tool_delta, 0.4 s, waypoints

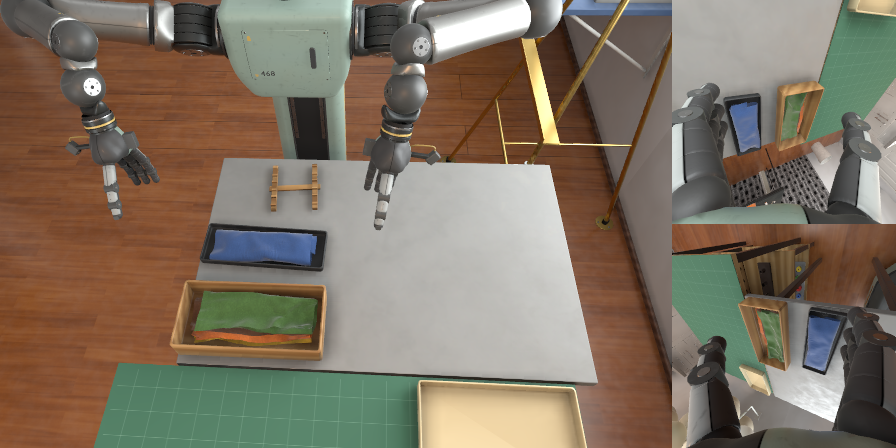R -465 838 628, 15 90 -42, 5 42 91, 126, tips 0 -76 145, 23 74 147, 0 74 147, -23 74 147. L 58 837 591, -19 89 -41, -5 -42 -90, 126, tips 0 76 145, 23 -74 146, 0 -74 147, -23 -74 146. Base. Camera 1870, -3 84 54, 100 4 0

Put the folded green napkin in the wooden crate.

done
